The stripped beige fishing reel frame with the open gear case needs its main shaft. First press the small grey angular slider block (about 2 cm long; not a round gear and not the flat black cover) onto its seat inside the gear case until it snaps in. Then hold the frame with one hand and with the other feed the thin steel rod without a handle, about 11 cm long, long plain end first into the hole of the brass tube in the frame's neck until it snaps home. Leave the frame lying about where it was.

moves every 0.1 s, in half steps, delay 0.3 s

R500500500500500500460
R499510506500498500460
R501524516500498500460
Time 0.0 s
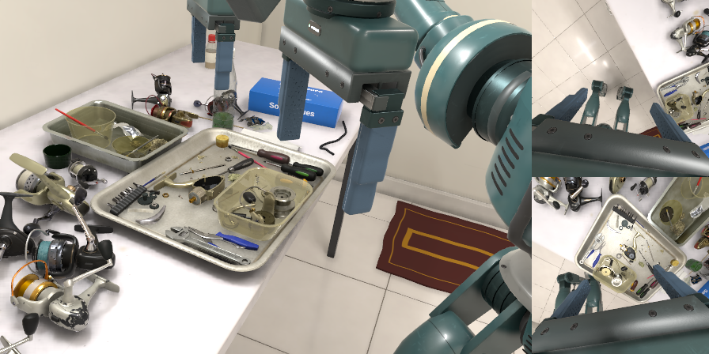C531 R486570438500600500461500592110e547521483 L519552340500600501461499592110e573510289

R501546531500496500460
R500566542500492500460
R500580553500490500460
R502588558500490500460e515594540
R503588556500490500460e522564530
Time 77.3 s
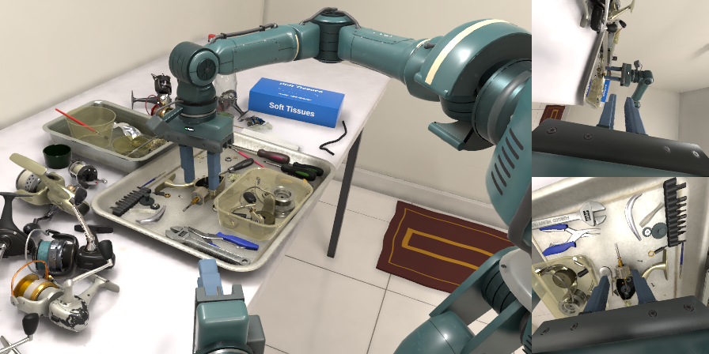C531 R486621442510599500411509544040e539563489 L495602363478499598500400499016e578610289

R516454508
R511470505
R506486501
R502496501
hold
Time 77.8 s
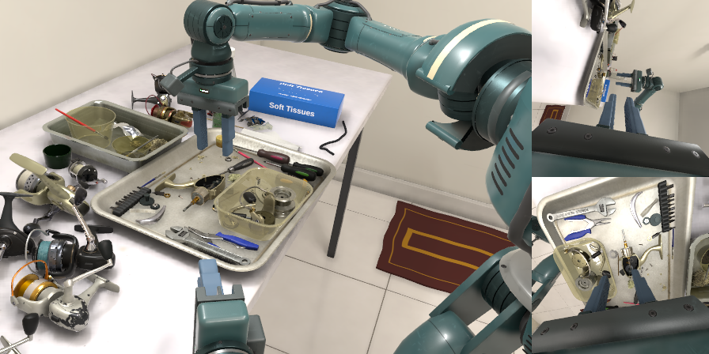C531 R491606444510600500411509544040e543559491 L495602363478499598500400499016e578610289

hold
hold
hold
hold
hold
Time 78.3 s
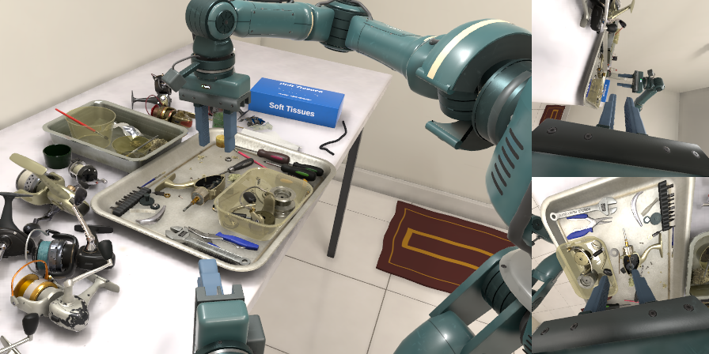C531 R491605444510599500411509544040e543558492 L495602363478499598500400499016e578610289

hold
hold
hold
hold
hold
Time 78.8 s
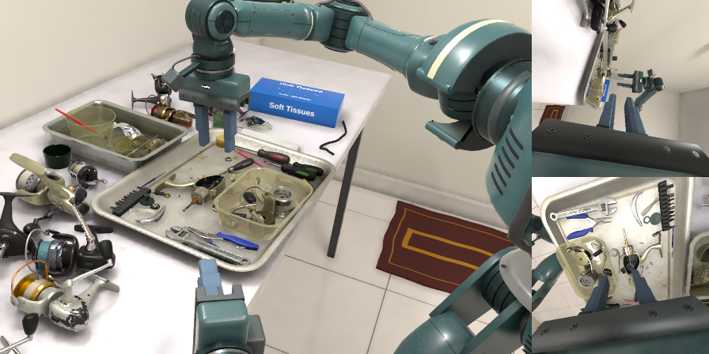C531 R491605444510599500411509544040e543558492 L495602363478499598500400499016e578610289

done
